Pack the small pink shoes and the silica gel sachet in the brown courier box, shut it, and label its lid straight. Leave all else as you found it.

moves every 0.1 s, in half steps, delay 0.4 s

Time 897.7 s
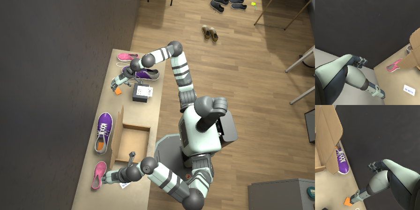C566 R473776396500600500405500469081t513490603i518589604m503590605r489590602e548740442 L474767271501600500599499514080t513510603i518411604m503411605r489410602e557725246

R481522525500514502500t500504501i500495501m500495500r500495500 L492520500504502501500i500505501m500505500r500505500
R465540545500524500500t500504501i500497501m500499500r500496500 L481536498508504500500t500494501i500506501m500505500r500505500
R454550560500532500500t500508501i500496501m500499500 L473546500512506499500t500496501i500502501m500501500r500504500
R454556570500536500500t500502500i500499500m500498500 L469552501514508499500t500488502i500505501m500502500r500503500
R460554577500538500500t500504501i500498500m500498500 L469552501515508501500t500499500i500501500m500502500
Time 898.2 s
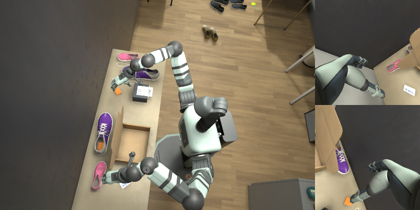C566 R472776397500600500404500470081t513491604i518587605m503588605r490588602e548740442 L473768271501600501599499513080t513509604i518413605m503412605r489412602e557725245

R469552581500538500500t500497500i500501500m500498500 L471552500515506501500t500495500i500502500
R474550586500538502500i500501500 L474552502515506501500t500486500i500506500m500505500
R481548586500538502500 L472550502515508501500t500503499i500499499m500501500
R485546587500538500500 L469552501515508501500
R492542590502536500500 L469552499515508501500
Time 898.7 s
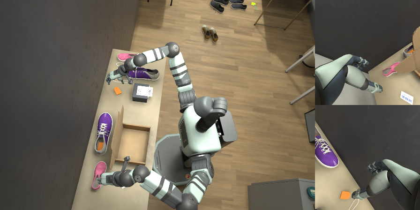C566 R461789412501600500400501498074t513497605i518582606m503584605r490584602e544745444 L466780272501599511600498508068t513499606i518420606m503417605r490418602e552732240

R496540591502536500500 L469554499515506501500
R502540592500538502500e494528512 L469552501515506501500
R509538594500538502500e494528512 L472552502515508501500
R515538595500538500500e496524509 L474552502513508501500
R517536595502538500500 L473554500513506501500
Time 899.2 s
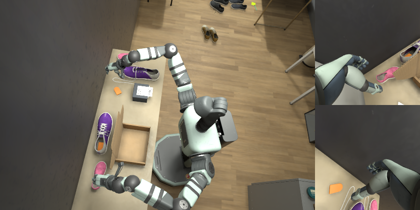C566 R455802436500600500405501531076t513495605i518583606m503584605r490584602e543751447 L458793273502597523600497501070t513501605i518419605m503419605r490418602e546742236

R522536596502538500500 L473556500513506501500
R525534595502538502500 L473556500513506501500
R531534593500538500500 L476556501513506501500
R534532595500538500500 L478556501513506501500
R538532594502538500500 L480556500511506502500
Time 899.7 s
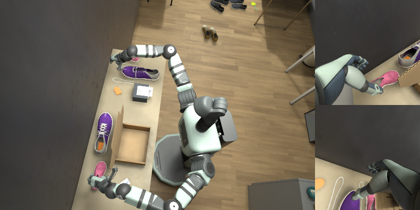C566 R457812461500600499421501561076t513495605i518583606m503584605r490584602e543757450 L450807274504594535600498494071t513503604i518418605m503419605r490418602e539752235

R541534591502538500500 L480556500510504500500
R547532590502536500500 L482556500510504500500
R549532589500538502500 L484558500508504500500
R550536585500536502500 L491558498506502501500
R548542577502534500500 L498556498
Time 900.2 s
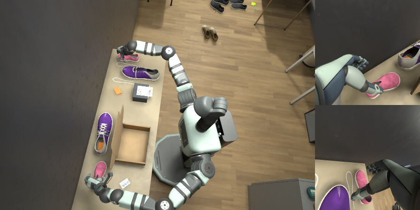C566 R464822486500600499446501584076t513495605i518583606m503584605r490584602e542762451 L443822275506589544599499488071t513503604i518418605m503419605r490418602e533763236

R536556551502524500500 L502552500
R519570522502512500500 L504548499
R509566504 L503538497
R504548499 L503526497
R503526497 L503514497
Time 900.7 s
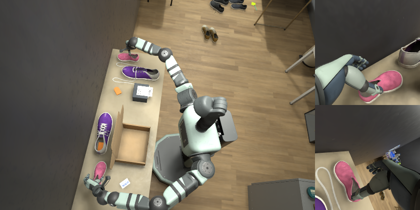C566 R476832509500600499476501597076t513495605i518583606m503584605r490584602e538767450 L439837275507587550599500486071t513503604i518418605m503419605r490418602e528774239

hold
hold
hold
L502498500
hold
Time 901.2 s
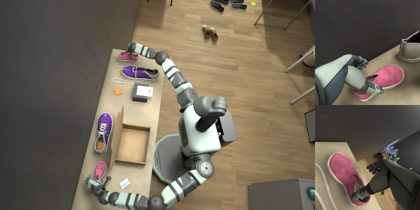C566 R477847512500600500481500598076t513495605i518583606m503584605r490584602e534774450 L439846275507587550599500486071t513503604i518418605m503419605r490418602e527779239

R503496497
R505494495
R507494494
hold
hold
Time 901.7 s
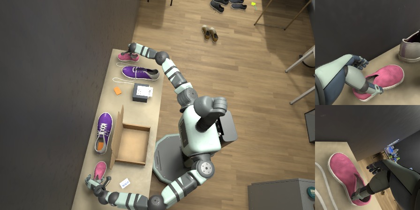C566 R477847512500600500481500598076t513495605i518583606m503584605r490584602e534774450 L439846275507587550599500486071t513503604i518418605m503419605r490418602e526779240

hold
L503510497t500498500i500503500m500502500r500502500
L503522497t500494500i500506500m500505500r500505500
L505532497500502500500i500506500m500505500r500505500
L504536499t500495500i500506500m500505500r500505500
L504542499t500495500i500506500m500505500r500505500
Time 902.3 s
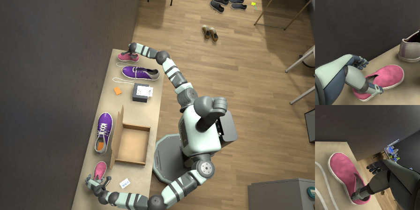C566 R478846512500600500481500598076t513495605i518583606m503584605r490584602e535774450 L439846275507587550599500486071t513503604i518418605m503419605r490418602e527779240

L504540499t500495500i500506500m500505500r500505500
L503532497t500495500i500506500m500505500r500505500
L504522499t500495500i500505500m500505500r500505500
L504512499t500495500i500500501m500505500r500505500
Lt500495500i500499500m500505500r500505500
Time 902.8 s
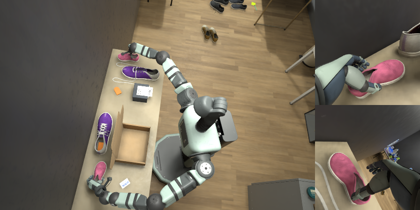C566 R478846512500600500481500598076t513495605i518583606m503584605r490584602e535774450 L439854275508587549599500485057t513496604i518427605m504425605r490425602e525785241

Lt500501500m500505500r500505500
Lt500497500i500503500m500501500r500504500
Lt500488499i500507500m500502500
Lt500480497i500511499m500503499
Lt500479497i500510499m500504499r500503500
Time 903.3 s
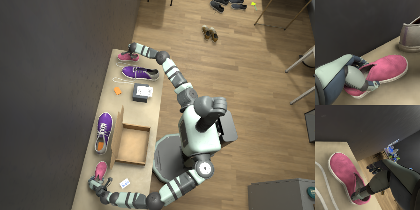C566 R478846512500600500481500598076t513495605i518583606m503584605r490584602e535774450 L439860275508587549599500485045t513489604i518430606m504432605r490432602e525788243

Lt500479496i500512498m500507498
Lr500504499
Li499512498m500507499
hold
hold
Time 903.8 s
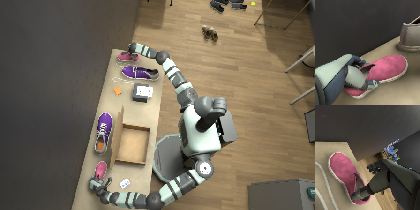C566 R478846512500600500481500598076t513495605i518583606m503584605r490584602e535774450 L439860275508587549599500485041t513487605i518433605m504433605r490434602e525788243

hold
L506498499
hold
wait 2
L503486497
L504474499e503496495
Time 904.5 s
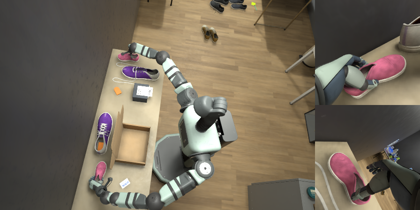C566 R478846512500600500481500598076t513495605i518583606m503584605r490584602e535774450 L439860275508587549599500485038t513486604i517434605m503435605r489436602e525788242

L502454500e503482493
L503438497
L503412497
L504396499
L505386495
L506388490
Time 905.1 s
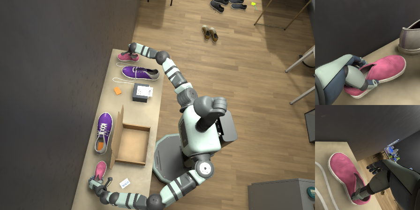C566 R478846512500600500481500598076t513495605i518583606m503584605r490584602e535774450 L439855275508587549599500485038t513486604i517434605m503435605r489436602e526786241

L509390484
L512394479
L521396477
L530398479
L543400480500498500500
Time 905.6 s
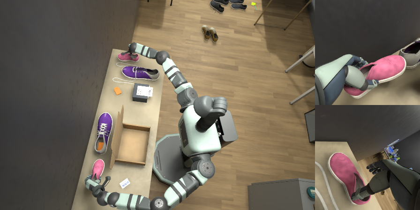C566 R478846512500600500481500598076t513495605i518583606m503584605r490584602e535774450 L439830274507587549599500485038t513486604i517434605m503435605r489436602e529770237

L554406486e546460475
L570418494
L580432502
L590454517500500500500
L594476534
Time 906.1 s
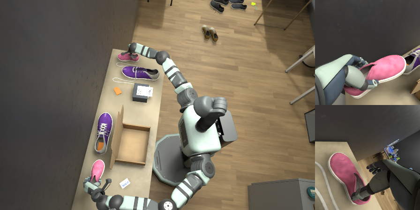C566 R478846512500600500481500598076t513495605i518583606m503584605r490584602e535774450 L445803269507587549599500486038t513486604i517434605m503435605r489436602e537756234

L589504550
L579524560500498500500
L565542569
L554552574
L542560577
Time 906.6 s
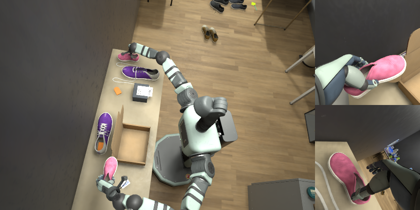C566 R478846512500600500481500598076t513495605i518583606m503584605r490584602e535774450 L465789272506587549599500487038t513486604i517434605m503435605r489436602e554750224

L532562579
L522566581
L516570580e441512530
L510570580e433516538
L505568577
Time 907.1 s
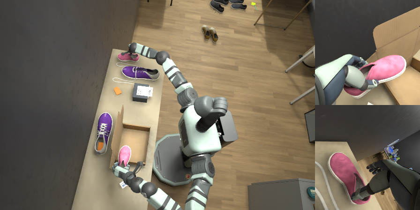C566 R478846512500600500481500598076t513495605i518583606m503584605r490584602e535774450 L481799291506587549599500488038t513486604i517434605m503435605r489436602e558752220

L500568580
L497568579
L496556564
L498540544
L501520522
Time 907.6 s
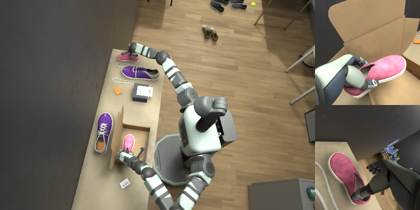C566 R478846512500600500481500598076t513495605i518583606m503584605r490584602e535774450 L484818312506587549599500488038t513486604i517434605m503435605r489436602e543755229

hold
hold
hold
L502498498
hold
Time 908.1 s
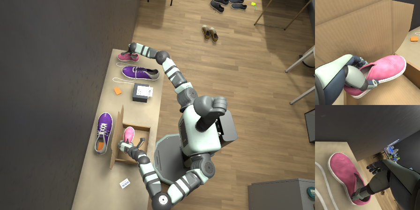C566 R478846512500600500481500598076t513495605i518583606m503584605r490584602e535774450 L483831327506587549599500488038t513486604i517434605m503435605r489436602e530759241

hold
L502498498
hold
L502498498
hold
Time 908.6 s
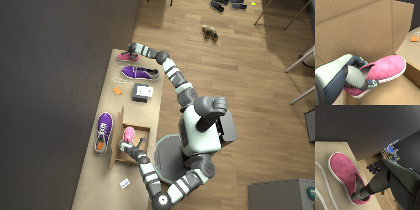C566 R478846512500600500481500598076t513495605i518583606m503584605r490584602e535774450 L483831327506587549599500488038t513486604i517434605m503435605r489436602e530759241

hold
L502518500
L500540502
L501564506e477550509
L499576506e476560512
L501580506e478560513
L501572504e483552514
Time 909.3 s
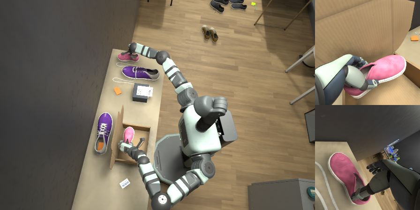C566 R478846512500600500481500598076t513495605i518583606m503584605r490584602e535774450 L483833327506587549599500488038t513486604i517434605m503435605r489436602e529760241

L502558502e486548511
L502546500
L504532499
L504524499
L502510500
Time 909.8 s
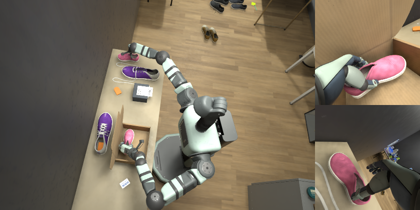C566 R478846512500600500481500598076t513495605i518583606m503584605r490584602e535774450 L482852329506587549599500488038t513486604i517434605m503435605r489436602e524773244

hold
hold
R503508495500498502500t500502500i500498500m500496500r500497500 Lt500490498i500506499m500503499r500501500
R503518495500496502500t500504500i500496500m500495500r500495500 L502498498t500501500i500501500m500501500r500501500
R503530495500496500500m500495500r500495500 L502496498i500499500m500499500r500499500
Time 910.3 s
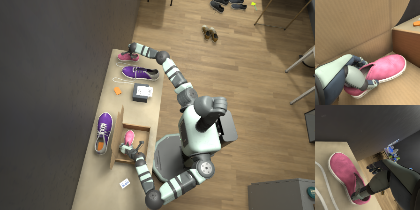C566 R478846512500600500481500598076t513495605i518583606m503584605r490584602e535774450 L482859329506587550599500488038t513486604i517434605m503435605r489436602e523780245

R503534495500496500500t500503499i500497499m500495500r500495500 L503494497i500499500
R501538496500496500500t500503500i500497500m500495500r500495500 L504488499t500499500i500499500m500498500r500498500
R503538497t500504500i500496500m500495500r500495500 L504480499t500500499i500499500r500498500
R503532497t500505500i500495500m500495500r500495500 L508466498t500504500i500495500m500495500r500495500
R503522497m500495500r500495500 L514450497t500509500i500492500m500492500r500491500
Rt500504500i500496500m500495500r500495500 L520426496t500511500i500490500m500490500r500489500
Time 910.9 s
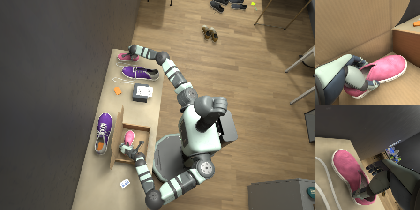C566 R478852511500600500478500598067t513499605i518579606m503578605r490579602e535776450 L482858329506587549599500488042t513488605i517433605m503434605r489435602e523779245

R503500497t500504500i500495500m500495500r500495500 L521406495t500511500i500489500m500489500r500489500
Rt500504500i500499500m500495500r500495500 L517396494i500493500m500493500r500492500
Rt500499500i500501500m500495500r500495500 L511400487498500500500i500497500e528434489
Rm500495500r500495500 L510426461488500501500e533446482
Rt500501500i500499500m499500500r500497500 L511456432478500503500
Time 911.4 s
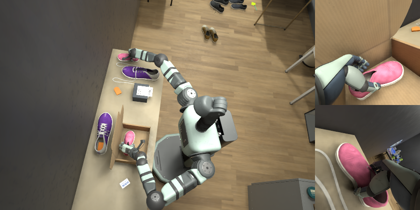C566 R477860511500600500478500597054t513505605i517573605m504570605r490571602e533780449 L484848329506587550599500488058t513496604i517425605m503425605r489426602e525771243

R503496495t500511500i500495500m500499500 L509476412472500504500
Rt501519499i500490500m500498499 L503484403468500503500
Rt501522497i500488499m501495498 L494490401466500504500
Rt501519497m500493498 L491494404464500504500
Rt501519497i500486499m500490498r500498500 L488496402466500504500
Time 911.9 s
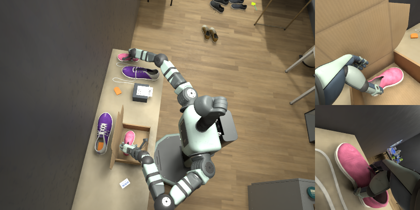C566 R477860511500600500478500597052t513504605i518573605m503564605r490564602e533780449 L487827321505590543599500488072t513503604i517418605m503418605r489418602e534755238

Rt501519497i499486499r500497500 L491496406468500503500e523494485
Rm500490498 L494498419474500504500
Rt502520496 L499498441480500502500
L501498467
hold
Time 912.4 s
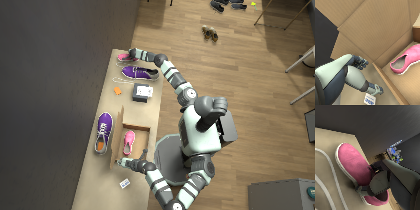C566 R477860511500600500478500597045t512511605i518571605m503565605r490563602e533780449 L485825295502599514599500488072t513503604i517418605m503418605r489418602e543748233

hold
hold
hold
hold
hold
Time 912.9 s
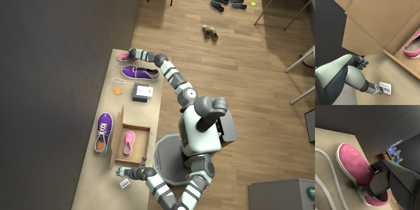C566 R478860511500600500478500597043t512511604i517569605m503564605r490561602e533780449 L484825282500600500599500488072t513503604i517418605m503418605r489418602e547748230

L504500499
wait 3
R503486497
R503474497 L503498497
R503454497
R503438497
R502420498
R503410497e515470505
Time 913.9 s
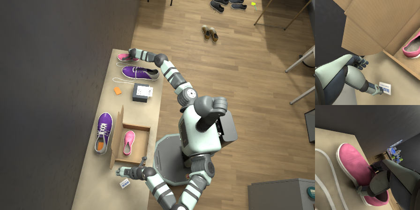C566 R477860511500600500478500597043t512511604i517569605m503564605r490561602e533780449 L484825282500600500599500488072t513503604i517418605m503418605r489418602e547748230

R502400498
R503398497
R503402497
R503412497
R503436497
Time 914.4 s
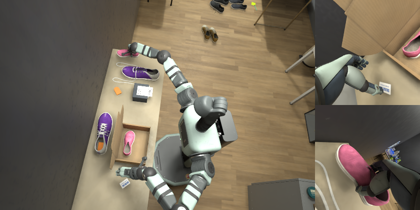C566 R477843511500600500478500597043t512511604i517569606m503564605r490561602e537772451 L484825282500600500599500488072t513503604i517418605m503418605r489418602e547748230

R503458497
R503480497
hold
hold
hold
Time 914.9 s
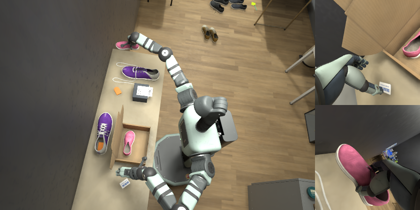C566 R478821511500600500478500597043t512511604i517569606m503564605r490561602e538764449 L484825282500600500599500488072t513503604i517418605m503418605r489418602e547748230

B499500499
B493502494
B480504485
B465508473
B453511463
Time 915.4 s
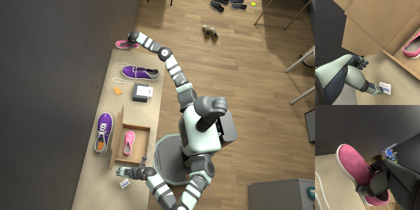C566 R478819511500600500478500598043t512511604i517569606m503564605r490561602e537763449 L484825282500600500599500488072t513503604i517418605m503418605r489418602e547748230

B445514456
R513492494 L510496497 B440515453
B439515453
B443514455
B450513460
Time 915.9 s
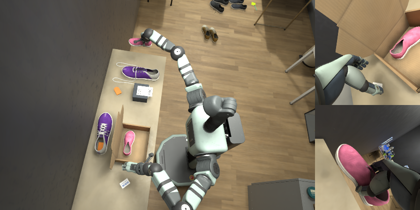C566 R508819520500600500486500599043t512511604i517569606m503564605r490561602e559763452 L496825291500600500598500479072t513503604i517418605m503418605r489418602e553747232

B461510468
B474506479
B488502491
hold
hold
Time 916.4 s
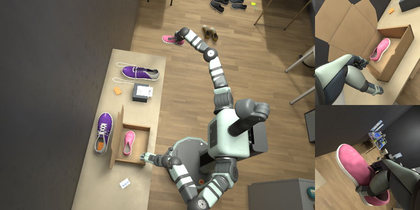C566 R569818526500600500502500600043t512511604i517569606m503564605r490561602e608763452 L520825303500600500593500464072t513503604i517418605m503418605r489418602e567748237

hold
hold
hold
hold
hold
